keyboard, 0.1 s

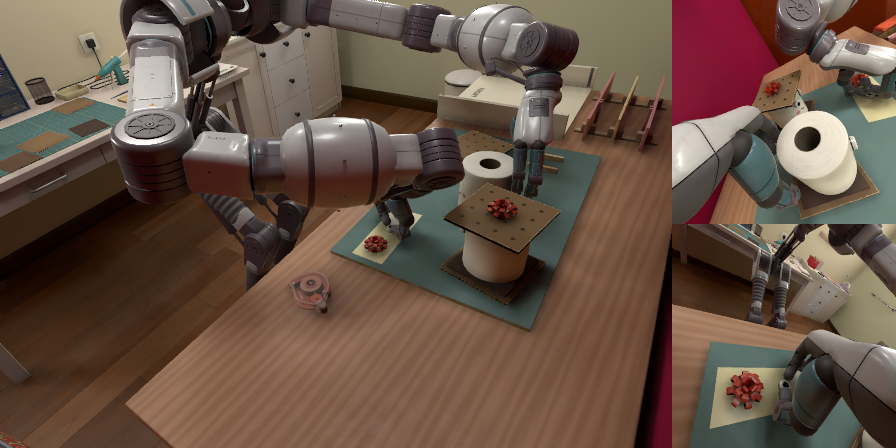R 68 587 719, 0 100 0, -38 0 92, 5, tips 25 40 132, 27 76 134, 9 54 84. L 330 497 746, 0 100 0, 25 0 97, 66, tips 21 -15 153, 30 -101 155, 6 -101 155. Base. Camera 1396, -6 61 79, 100 9 0

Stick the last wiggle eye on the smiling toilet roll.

R> thumb 0 2 -1 index 0 -3 -1 middle 0 0 -2
